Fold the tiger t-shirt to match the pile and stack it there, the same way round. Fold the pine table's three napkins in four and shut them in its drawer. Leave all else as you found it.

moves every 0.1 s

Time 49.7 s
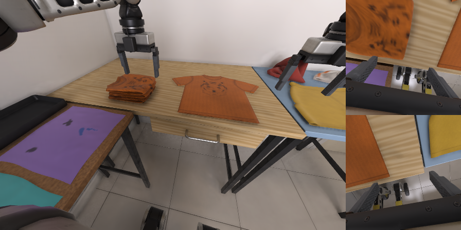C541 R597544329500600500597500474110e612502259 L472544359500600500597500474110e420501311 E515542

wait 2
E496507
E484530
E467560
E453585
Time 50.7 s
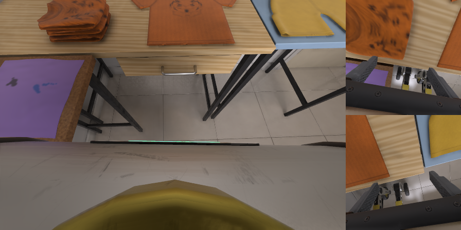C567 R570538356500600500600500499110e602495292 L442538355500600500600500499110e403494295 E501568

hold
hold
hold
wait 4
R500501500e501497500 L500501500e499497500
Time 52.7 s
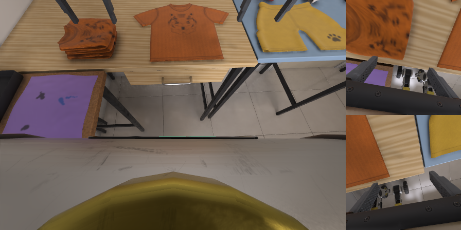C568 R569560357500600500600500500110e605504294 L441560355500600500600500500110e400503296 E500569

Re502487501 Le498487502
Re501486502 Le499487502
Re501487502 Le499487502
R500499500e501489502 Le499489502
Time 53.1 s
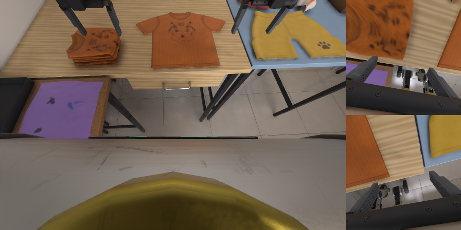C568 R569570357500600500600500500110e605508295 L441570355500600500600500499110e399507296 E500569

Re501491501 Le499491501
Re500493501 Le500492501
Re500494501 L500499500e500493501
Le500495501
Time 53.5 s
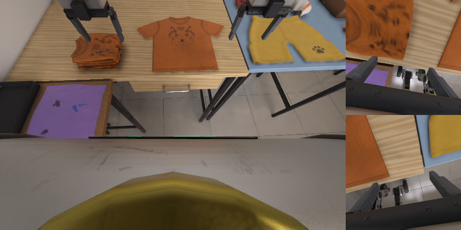C568 R569574357500600500600500500110e606509295 L441574355500600500600500500110e399508297 E500569

hold
hold
hold
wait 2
R500499499
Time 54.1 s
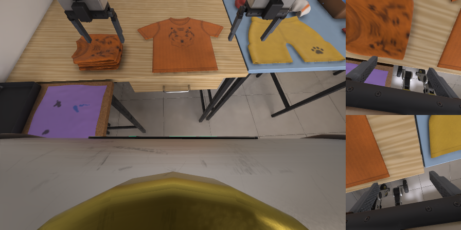C568 R569575357500600500600500500110e606509295 L441575355500600500600500500110e399508297 E500569

L500499498 B501500500
R500500497 L500499497 B503500500
R500500496 L500500497 B504500500
R500500496 L500500496 B505500500
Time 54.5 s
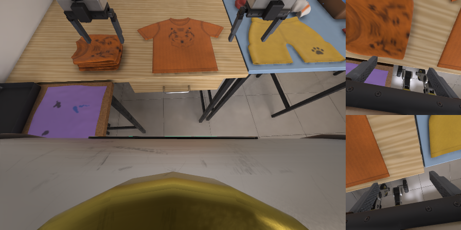C568 R569575355500600500600500500110e607509294 L441575353500600500600500500110e398508296 E500569

R500500494 L500500494 B506500500
R500500493 L500500493 B507500500
R500500493 L500500492 B507500500
R500500491 L500500491 B508500500
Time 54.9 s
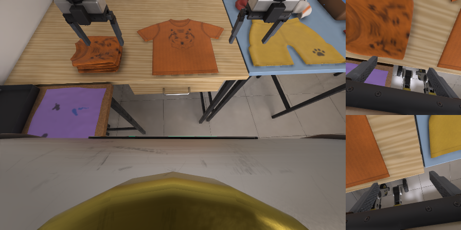C568 R569575353500600500600500500110e608509293 L441575350500600500600500500110e396508295 E500569

R500499490 L500499491 B510500500
R500500490 L500500490 B511500500
R500500489 L500500489 B511500500
R500500487 L500500487 B512500500
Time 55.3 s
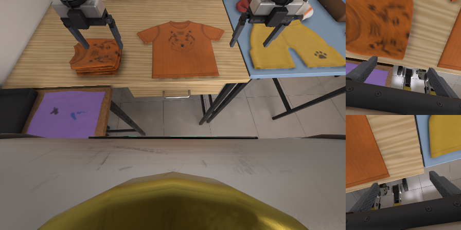C568 R569575348500600500600500500110e611509290 L441575346500600500600500499110e394508292 E500569

R500500487 L500500487 B513500500
R500500487e506497492 L500500487 B514500499
R500500486e506496492 L500500486 B514500499
R500500485 L500500485 B515500500
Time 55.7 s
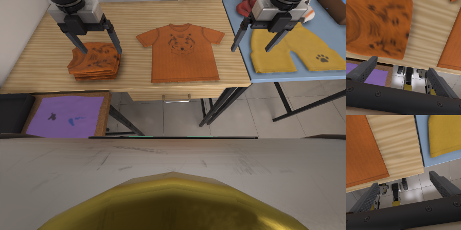C568 R569575342500600500600500500110e614508286 L441575340500600500600500499110e391508289 E500569

R500500484 L500500484 B515500500
R500500484 L500500484 B516500500
R500500484 L500500484 B516500500
R500500484 L500500484 B516500500
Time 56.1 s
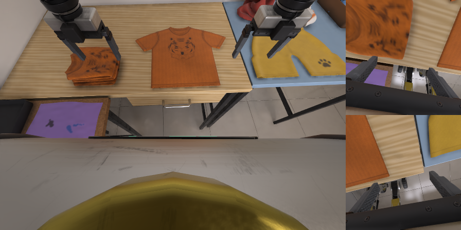C568 R569575335500600500600500500110e617509282 L441575333500600500600500499110e388509286 E500569

R500500484 L499500483e495497491 B516500500
R500500483 L500500483 B517500500
R500500482 L500500483 B517500500
R500500483 L500500483 B517500500
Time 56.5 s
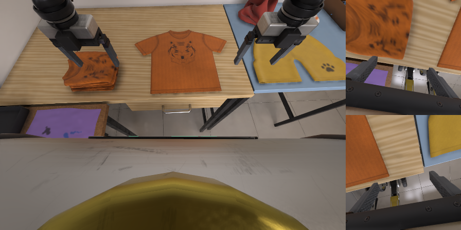C568 R569575327500600500600500500110e620510277 L441575326500600500600500500110e385508281 E500569

R500500483 L500500482 B517500500
R500500483 L500500483 B517500499
R500500483 L500500484 B517500499
R500500484e505499490 L500500484 B517500500
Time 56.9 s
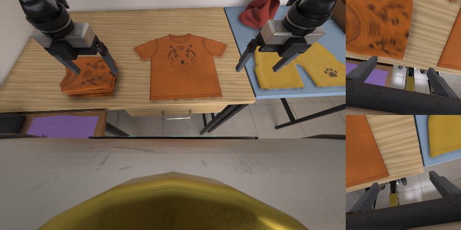C568 R569575320500600500600500500110e623511273 L441575318500600500600500500110e382509277 E500569

R500500484 L500500484 B516500500
R499500484 L500500484 B516500500
R500500484 L500500484 B515500500
R500500485 L500500485 B515500500
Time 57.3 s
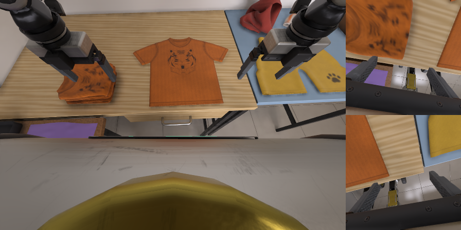C568 R569575313500600500600500500110e625512268 L441575311500600500600500500110e380511273 E500569

R500500486 L500500485 B514500500
R500500487 L500500486 B514500500
R500500487 L500500487 B513500500
R500500487 L500500488 B512500500
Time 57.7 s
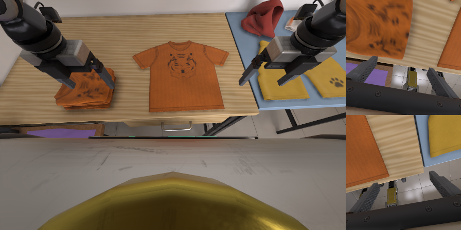C568 R569575307500600500600500500110e627514264 L441575305500600500600500499110e378512270 E500569

R500500488 L500500489 B511500500
R500500489 L500500489 B511500499
R500500490 L500500490 B510500499
R500500492 L500500491 B509500500
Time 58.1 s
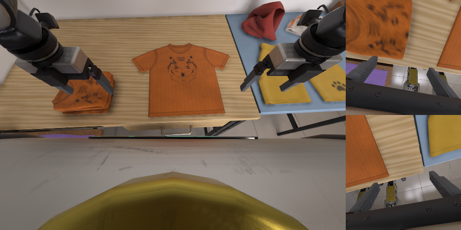C568 R569575302500600500600500500110e628516261 L441575300500600500600500499110e377513267 E500569

R500500492 L500500492 B508500500
R500500493 L500500493 B507500500
R500500494 L500500495 B506500500
R500500495 L500500495 B505500500
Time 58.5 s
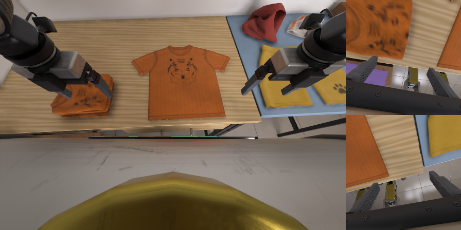C568 R569575299500600500600500500110e629517259 L441575297500600500600500500110e376514266 E500569

R500500496 L500500496 B504500500
B503500500
R500500498 L500500499
hold
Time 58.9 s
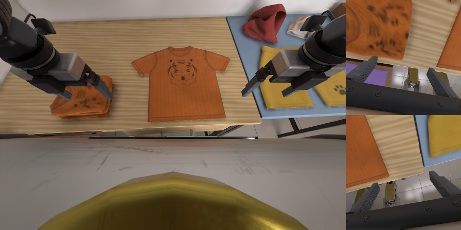C568 R569575298500600500600500500110e629517258 L441575296500600500600500500110e376514265 E500569

hold
hold
hold
E499494
E499477
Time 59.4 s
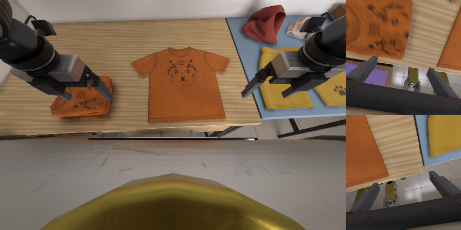C567 R569575298500600500600500500110e629517258 L441575296500600500600500500110e376515264 E500568

E500460
E500456
E500469
hold
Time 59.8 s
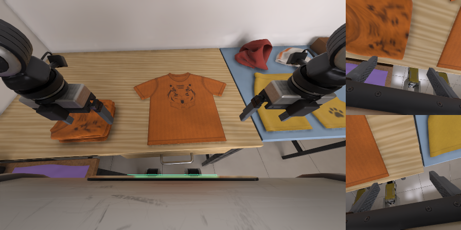C558 R569577295500600500600500500110e629519255 L440578293500600500600500500110e376517262 E500559

hold
hold
hold
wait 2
R497501502500492500494 L502500504500507500494
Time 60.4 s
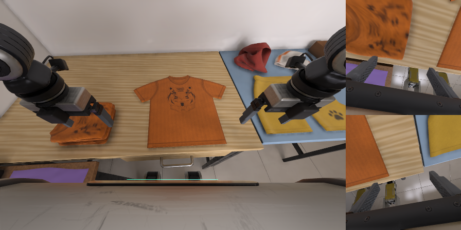C557 R569578295500600500600500501110e629520255 L441578293500600500600500499110e376517261 E500558

R495501504500485500488 L504501508500514500488
R494502505500482500500 L506502509500516500500
R493503504500482500482 L507502507500516500494
R493504502500482500500 L508502505500517500500
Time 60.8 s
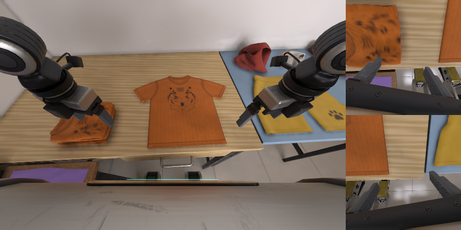C557 R566579297500600500596500528110e628518260 L443578296500600500597500474092e378515266 E500558

R493504502500482500477 L510502504500517500495
R492505501500483500500 L512503501500516500500
R491505500500483500495 L514504500500516500495
R490506499500482500500 L517505499500516500500e511494519
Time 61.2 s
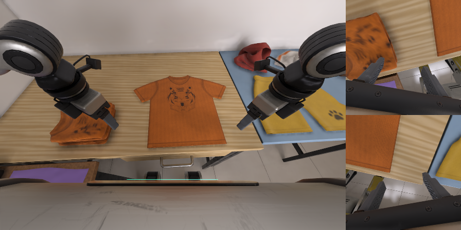C557 R562581297500600500585500553082e626517264 L449580297500600500587500451082e381514273 E500558

R490507499500482500494 L521506498500517500494e515492523
R490509498500483500500e495496511 L523507498500517500500e517492525
R489510498500483501495e495496511 L524507498500516499495
R489510498500482501500 L524508497500516499500
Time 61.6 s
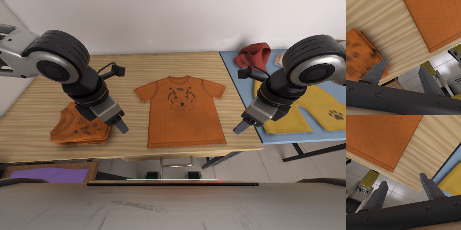C557 R558585296500600500568500573071e624516269 L459583296500600500572500431071e389511283 E500558

R490510498500482500495 L524509497500517500495
R491511498500483500500 L522509498500516500500
R491512498500483500494 L520510497500516500494
R492513498500482500500 L519513496500517499500
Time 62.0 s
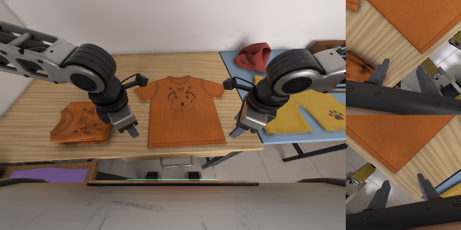C557 R554590295500600500546500589060e621516275 L469587294499600500552500415060e399511294 E500558

R492514498500482500495 L519516495500517499495
R492516498500483500500 L518519494500516500500
R493518497500483500494 L518521493500516500494
R494518497500482501500e493504510 L517522493500516500500
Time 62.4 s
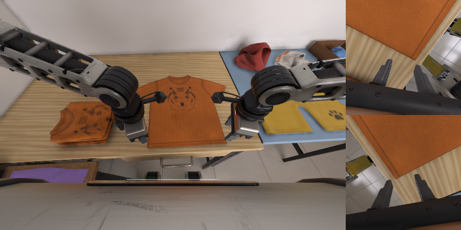C557 R550597294500600499520500598049e618519281 L477596292500600500529500404049e408516302 E500558

R494518498500482501495 L514521494500517499495
R496516499501483500500 L510519496500517499500e516507509
R497513499500484500500 L506516497500515500500e512505507
R499510499500490500500 L504512498501509500500
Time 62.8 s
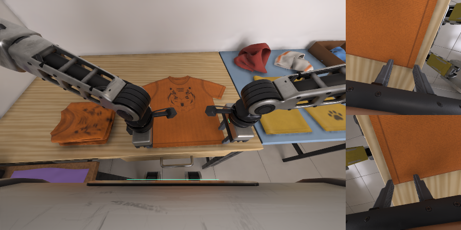C557 R549604294500600500495500600044e615521285 L481604290500600500507500400044e416520306 E500558

R500508499 L501509499
R500506500 L500506500
R500505500 L500504500
L500502500
